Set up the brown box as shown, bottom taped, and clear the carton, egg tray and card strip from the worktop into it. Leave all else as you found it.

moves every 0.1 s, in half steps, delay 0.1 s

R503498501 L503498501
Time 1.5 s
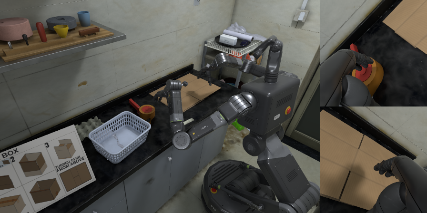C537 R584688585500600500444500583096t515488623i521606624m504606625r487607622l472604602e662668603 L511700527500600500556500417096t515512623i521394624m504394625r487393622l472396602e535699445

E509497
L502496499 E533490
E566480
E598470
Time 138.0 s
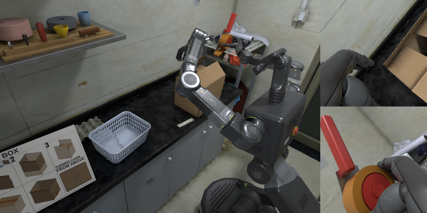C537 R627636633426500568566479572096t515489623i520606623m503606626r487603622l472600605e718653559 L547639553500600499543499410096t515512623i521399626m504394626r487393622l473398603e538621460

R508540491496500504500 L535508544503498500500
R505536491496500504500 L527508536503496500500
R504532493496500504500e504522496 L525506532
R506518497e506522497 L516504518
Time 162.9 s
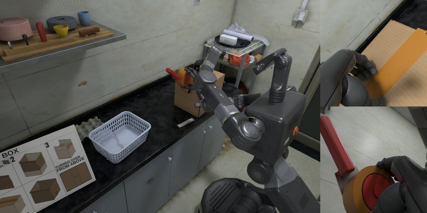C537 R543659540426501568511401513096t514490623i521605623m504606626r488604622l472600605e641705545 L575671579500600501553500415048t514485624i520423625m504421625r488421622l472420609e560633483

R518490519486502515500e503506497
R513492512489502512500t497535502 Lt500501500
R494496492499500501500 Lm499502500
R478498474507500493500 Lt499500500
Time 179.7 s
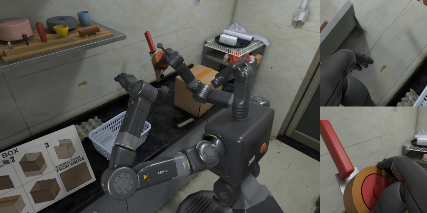C537 R505633551447564555544466583096t515489623i521605624m503605626r487603623l472600605e568672517 L467628450460582542529554421096t515512623i521394624m504394625r487393622l472397603e474642346

B500502500
hold
B500502500
hold
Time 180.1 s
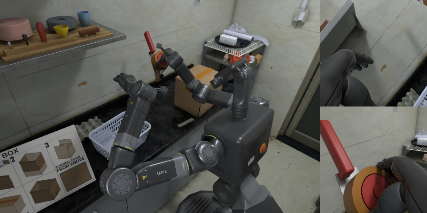C537 R505633551447564555544466583096t515489623i521605624m503605626r487603623l472600605e567672516 L466628449460582542529554421096t515512623i521394624m504394625r487393622l472397603e474642346

hold
hold
B502506500
B505519500
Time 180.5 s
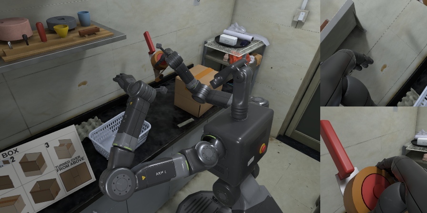C537 R504633550446564555544466583096t515489623i521605624m503605626r487603623l472600605e566672516 L466627449460582542528554421096t515512623i521394624m504394625r487393622l472397603e473642345

B508533500
Ri497478503m504479500r502490502 B510542500
B511544500
L503498497500500500500 B511541500
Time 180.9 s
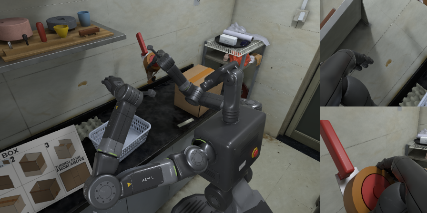C537 R488633541447565555544466583096t515489623i520604624m504605626r487603623l472600605e551672507 L449628440461582542529554421096t515512623i521394624m504394625r487393622l472397603e458643336

B508531500
B504518500
hold
hold
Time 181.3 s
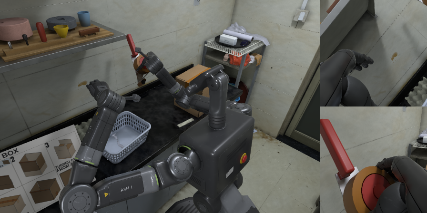C537 R480633537447564555544466583096t515489623i520604624m504605626r487603623l472600605e544672503 L442628435461582541529554421096t515512623i521394624m504394625r487393622l472397603e449642333

hold
hold
hold
hold
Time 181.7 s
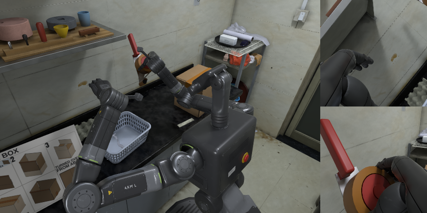C537 R481633537447565555544466583096t515489623i520604624m504605626r487603623l472600605e544672503 L442628436460582541529554421096t515512623i521394624m504394625r487393622l472397603e450643332

hold
hold
hold
hold
